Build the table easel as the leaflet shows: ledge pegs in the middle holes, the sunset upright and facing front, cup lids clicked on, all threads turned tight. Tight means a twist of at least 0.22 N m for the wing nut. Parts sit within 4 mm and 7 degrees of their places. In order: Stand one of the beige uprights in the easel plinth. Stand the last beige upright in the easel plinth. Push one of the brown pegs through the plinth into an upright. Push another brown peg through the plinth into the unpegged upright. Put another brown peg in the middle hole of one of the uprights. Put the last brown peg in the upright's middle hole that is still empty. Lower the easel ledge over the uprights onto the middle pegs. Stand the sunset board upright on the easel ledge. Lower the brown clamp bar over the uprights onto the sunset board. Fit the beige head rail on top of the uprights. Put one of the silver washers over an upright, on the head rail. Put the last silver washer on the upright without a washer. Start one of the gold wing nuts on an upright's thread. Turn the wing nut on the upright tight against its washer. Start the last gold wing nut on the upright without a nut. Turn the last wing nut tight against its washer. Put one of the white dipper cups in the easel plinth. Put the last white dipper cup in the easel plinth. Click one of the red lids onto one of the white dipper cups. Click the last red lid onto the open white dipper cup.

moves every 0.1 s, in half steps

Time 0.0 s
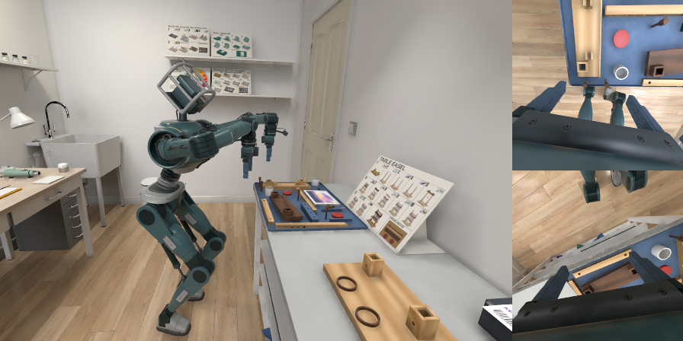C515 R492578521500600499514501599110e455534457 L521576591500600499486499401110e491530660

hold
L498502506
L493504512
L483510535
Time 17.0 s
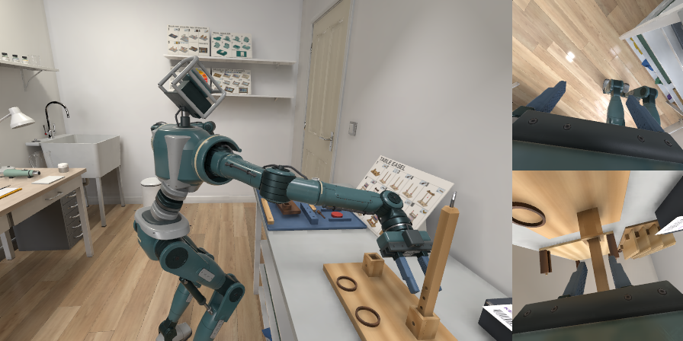C515 R589591357506555417600500507040e512548404 L436592621500600500562500422110e361547626

R498484519
R498480529
R498478534
R498478532
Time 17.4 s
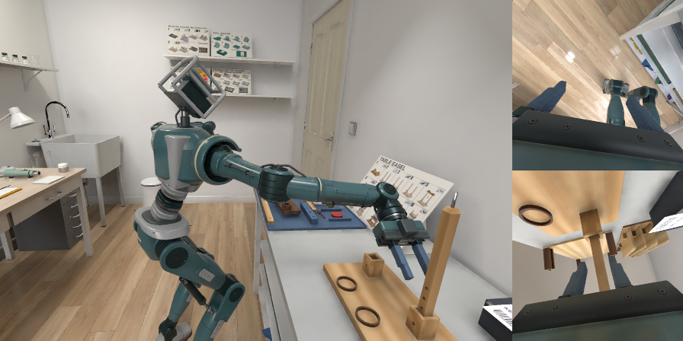C515 R589587363506556417600500507040e511548403 L436592621500600500562500422110e361547626

R498484522
R499492512
R499496504
hold
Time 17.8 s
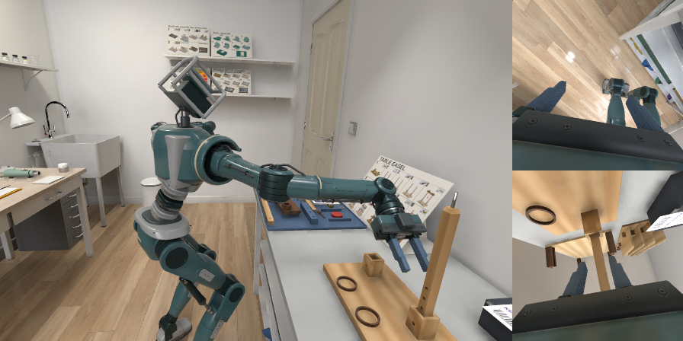C515 R589585366506556417600500507040e511548403 L436592621500600500562500422110e361547626

hold
hold
B502503500
B507509502
R500500503 B513517504
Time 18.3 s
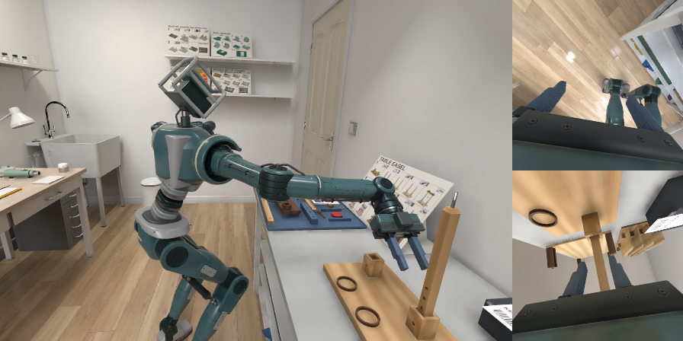C515 R589585369506556417600500508040e511548405 L435592624500600500563500422110e360547628

B516522505
B516522504
B512517503
B506508501
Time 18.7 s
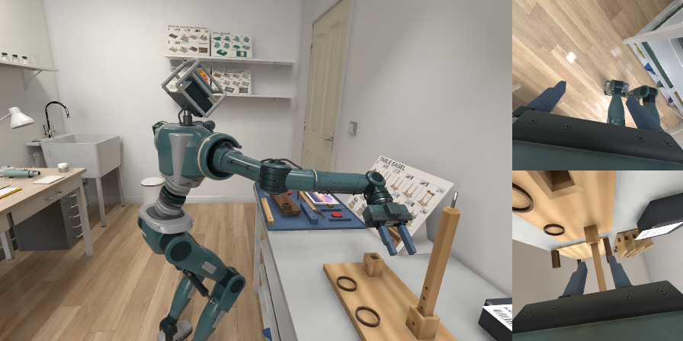C515 R590585383507555417600500509040e512548418 L433592635500600500563499423110e358547638

hold
hold
hold
hold
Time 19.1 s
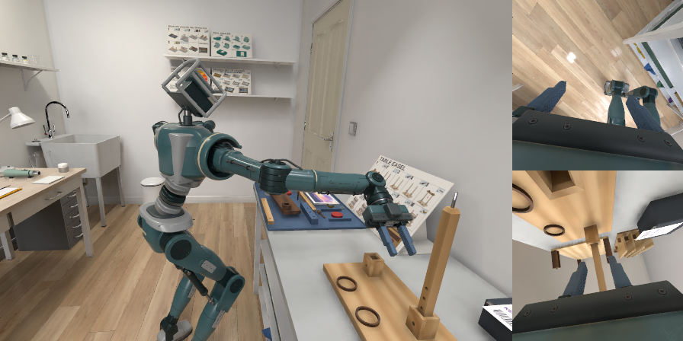C515 R590585382507555417600500509040e512548418 L433592634500600500563500423110e358547639

hold
hold
R498502509503500500489
R497504523507500501500
R493510551516500502500
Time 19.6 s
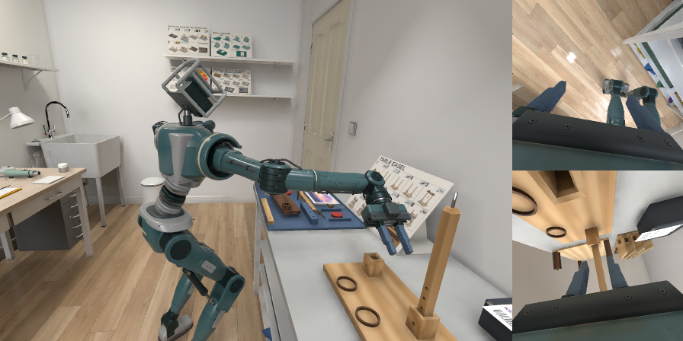C515 R590585383507557418600500509033e512548418 L433592634500600500563500423110e358547639

R489514578524500501500
R489518598532500502500
R486520608536500503500
R486520614536500503500
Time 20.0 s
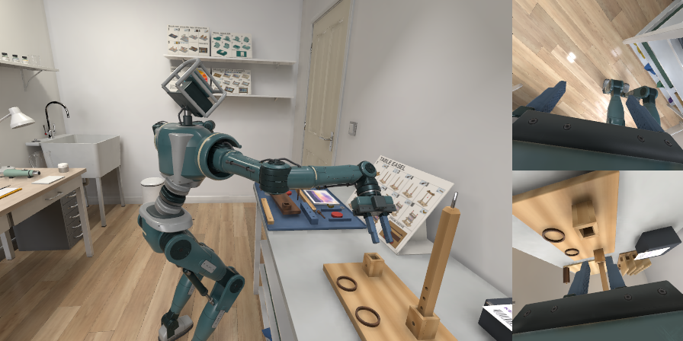C515 R587589404506574433600500509029e512548418 L433592634500600500563500423110e358547639

R485520616536500503500
R485520618538498504500
R485518618538500504500
R485518618536500503500
